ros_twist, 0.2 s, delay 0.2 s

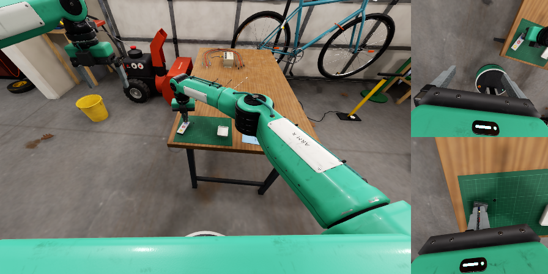R 731 102 37, -1 -1 -100, 0 -100 1, 4. L 609 333 313, 0 0 -100, 0 -100 0, 110. Camera 134 2 573, 66 -1 -75, -1 -100 0

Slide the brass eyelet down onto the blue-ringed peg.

right_twist: {linear: {x: 0.000, y: 0.000, z: -0.013}, angular: {x: 0.00, y: 0.00, z: 0.00}}
right_gripper: {position: 0.000}
left_twist: {linear: {x: 0.000, y: 0.000, z: 0.000}, angular: {x: 0.00, y: 0.00, z: 0.00}}
left_gripper: {position: 0.110}
